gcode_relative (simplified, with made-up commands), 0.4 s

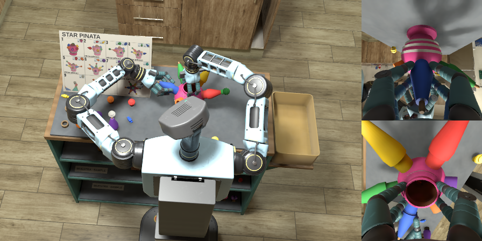R 489 2 1031, 1 0 -100, -95 -32 0, 53, tips 19 -35 130, 19 34 131, -19 34 131, -19 -35 130. L 499 96 1007, -9 -88 -46, 100 -10 0, 26, tips 19 21 130, 19 -21 130, -19 -22 130, -19 22 130. Base. Camera -635 45 2566, 53 -1 -85, 5 -100 4

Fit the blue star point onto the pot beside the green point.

T1 G91 G1 X0.0 Y0.0 Z0.0 A0.1 B-0.1 C-0.1 S38.5
T2 G91 G1 X1.0 Y6.8 Z3.9 A0.0 B0.0 C0.0 S46.2
T2 M100 (thumb) 0.2 11.6 0.8
T2 M100 (index) 0.0 -13.3 1.2
T2 M100 (middle) 0.0 -12.7 1.3
T2 M100 (ring) 0.0 13.0 0.8
